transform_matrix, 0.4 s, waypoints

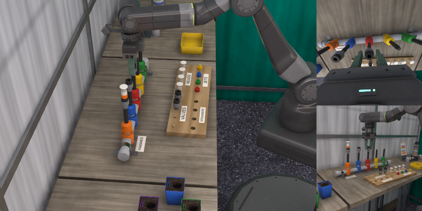R 599 315 192, 0 0 -100, 45 -89 0, 40. Base. Camera -189 1369 1063, 43 -66 -62, -84 -53 -1
matrix: 0.895 0.446 -0.001 0.599 0.446 -0.895 -0.003 0.315 -0.003 0.002 -1.000 0.192; gripper: 0.040
base: 0.000 0.000 0.000

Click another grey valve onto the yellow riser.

matrix: 0.895 0.446 -0.003 0.596 0.446 -0.895 -0.004 0.313 -0.004 0.002 -1.000 0.244
